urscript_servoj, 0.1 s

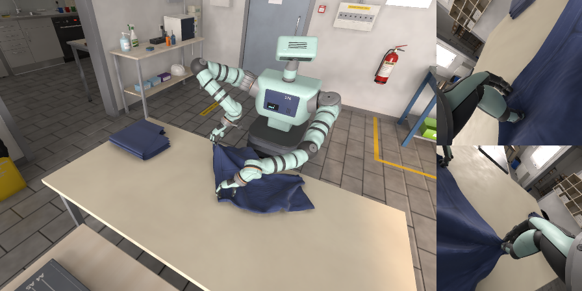R joints 115 65 -122 141 -157 96 -66, 400 -227 89, 0 -1 -100, 82 -58 0, 0, tips 14 36 102, 17 48 104, 3 44 103. L joints 73 14 -45 48 84 -64 -6, 634 -34 14, 0 -1 -100, -53 85 -1, 44, tips 13 -9 105, 18 -66 105, 3 -66 105. Torso joints 210. Base. Camera 1267 248 811, -71 -38 -60, -51 86 5
servoj([2.0048, 1.1265, -2.1282, 2.4682, -2.7475, 1.6811, -1.1574]) # right
rq_move(255) # right
set_thumb([0.014, 0.036, 0.102]) # right
set_index([0.017, 0.048, 0.104]) # right
set_middle([0.003, 0.044, 0.103]) # right
servoj([1.2705, 0.2417, -0.7917, 0.8402, 1.4614, -1.1251, -0.1009]) # left
rq_move(115) # left
set_thumb([0.013, -0.009, 0.105]) # left
set_index([0.018, -0.066, 0.105]) # left
set_middle([0.003, -0.066, 0.105]) # left
set_torso([0.210])
set_base([0.000, 0.000, 0.0000])

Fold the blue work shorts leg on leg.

servoj([2.0060, 1.1279, -2.1277, 2.4679, -2.7457, 1.6802, -1.1591]) # right
set_thumb([0.018, 0.066, 0.083]) # right
set_index([0.016, 0.025, 0.092]) # right
set_middle([0.004, 0.037, 0.099]) # right
servoj([1.2706, 0.2385, -0.7940, 0.8339, 1.4600, -1.1263, -0.1007]) # left
rq_move(181) # left
set_thumb([0.013, -0.030, 0.101]) # left
set_index([0.018, -0.055, 0.103]) # left
set_middle([0.003, -0.061, 0.104]) # left
set_base([0.000, 0.000, -0.0001])
